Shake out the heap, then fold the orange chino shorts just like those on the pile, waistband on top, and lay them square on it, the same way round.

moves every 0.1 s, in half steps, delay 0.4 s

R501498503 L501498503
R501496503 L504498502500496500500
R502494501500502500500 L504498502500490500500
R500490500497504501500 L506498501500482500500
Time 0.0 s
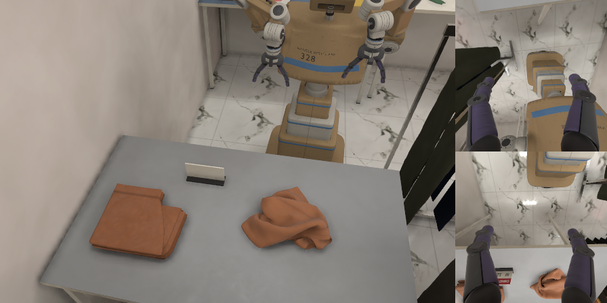C548 R538742567500600500596500473126t500426646i500574647e512666617 L626720540500600500404500527126t500575646i500426647e664659584

R498488499497504501500 L506496501502474501500e500500500
R497486501497504501500 L506496501502470501500
R498484499496506503500 L506496501502466501500
R498484499496506503500 L506496501502464501500e499502497
R498484499497506501500 L507494499501464503500
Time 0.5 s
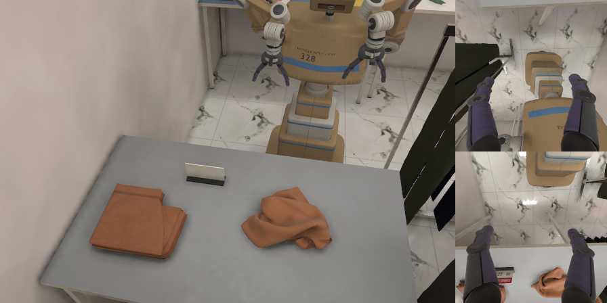C548 R538741567500600499596500472126t500426646i500574647e512666618 L627720539500600500402500518126t500575646i500426647e664659584

R497484501497506501500 L509494500501464503500
R498482499497506501500 L507496499502464501500e498502499
R498484499496506503500 L506496501502464501500
R497484501496506503500 L506494501502464501500
R497484501497506501500 L506494501502464501500e500500500
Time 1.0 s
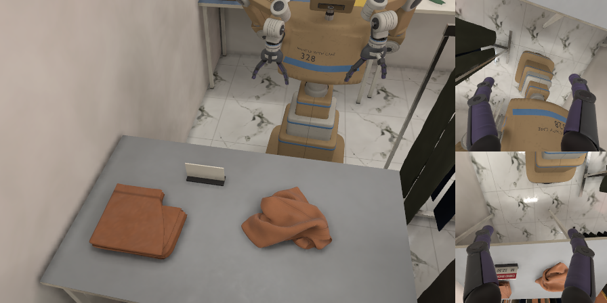C548 R537738566499600497594500467126t500426646i500574647e513665619 L628719539498600502401498488126t500575646i500426647e665659584

R496484498497506501500 L507496499502464501500
R496484498497506501500 L506496501502466501500
R497484501496506503500 L506494501502464501500e501502498
R497484501496506503500 L506494501502464501500
R497482501496506503500 L506494501502464501500
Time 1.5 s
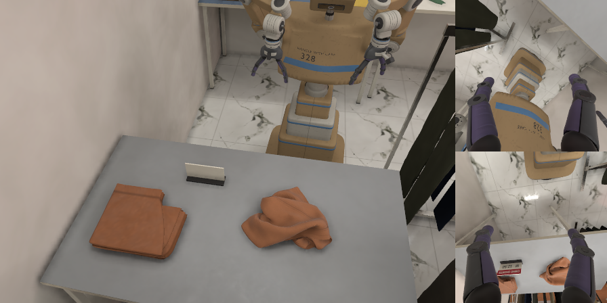C548 R536734566498600494592500462126t500426646i500574647e514664621 L629718538497600503410498457126t500575646i500426647e666659584

R496482498497506501500 L504494500502464501500e503500499
R496484498497506501500 L504494500502464501500
R496484500497506501500 L504494500502466501500
R496484500496506503500 L504494502501466503500e503502499
R496484500496506503500 L504494502502466501500
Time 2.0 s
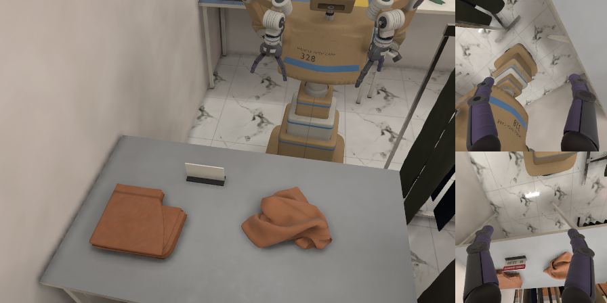C548 R535730565496600492590501457126t500426646i500574647e515662622 L631717538495600503428498431126t500575646i500426647e667659584

R497484501497506501500e514492507 L505494503502464501500
R496484500497506501500e515490510 L504494502502464501500e504500497
R496484498497506501500e514490507 L504494502502464501500
R496484498496506503500e513494505 L504494500501464503500
R496484500496506503500 L503494499500464504500e516500495
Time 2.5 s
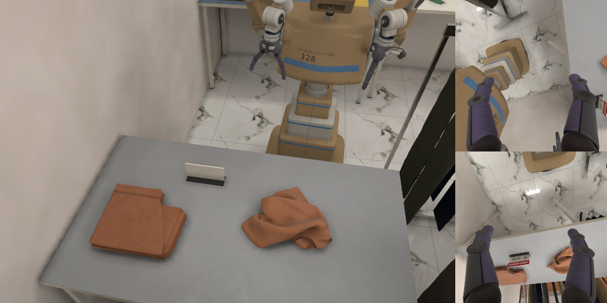C548 R534727564494599490588500452126t500426646i500574647e517661623 L631716537493600503453499412126t500575646i500426647e668658584

R496484500496506503500 L504494502498464504500
R496482500496508503500 L503492504497466505500
R496484500495508504500 L503492504497466505500e524502497
R496484500495508504500 L504494502497466505500e520500501
R496484500495506504500 L504492502497464505500
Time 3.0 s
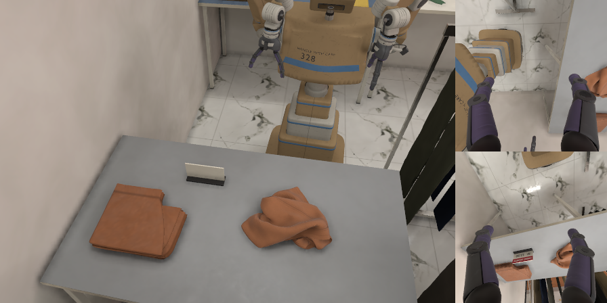C548 R532723563492599487585500448126t500426646i500574647e520659626 L632715537490600501483500401126t500575646i500426647e671658584

R496484500496506503500 L502492501500464504500
R494484499496508503500 L502492501500464504500e513500498
R494484499496508503500 L502494501497464505500e516498504
R493484501495506504500 L501492503497466505500
R495484502495506504500 L503492504497464505500
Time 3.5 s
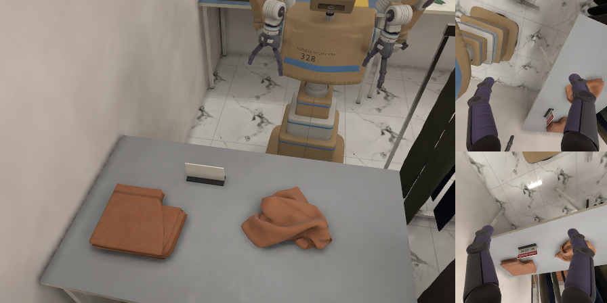C548 R531720563488598485582501442126t500426646i500574647e523658627 L632714537486599495515497401126t500575646i500426647e677658584

R494484499496508503500 L501492503497464505500
R494484499496508503500 L502492501498464504500
R494484499496506503500 L502492501498466504500e503496508
R493484501495506504500 L501492503497464505500e503494511
R493484501495508504500e517494507 L500490504497464505500e504498505
